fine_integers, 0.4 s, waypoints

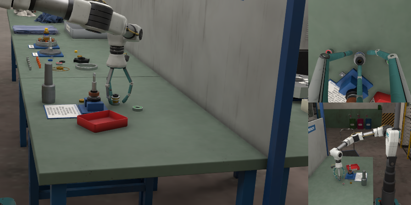R 573 64 21, 0 0 -100, 20 -98 0, 54, tips 0 -33 200, 29 17 200, -29 17 200. Base. Camera -57 -1966 610, 36 89 -27, 93 -36 5
57270,6371,2106,31249,3107,74,5437,0,-3297,19960,2934,1714,19974,-2912,1716,19961,0,0,0

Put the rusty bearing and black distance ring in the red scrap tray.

56139,5703,15960,31245,3100,69,5560,0,-3337,19968,2986,1730,19967,-2965,1733,19955,4,-4,2
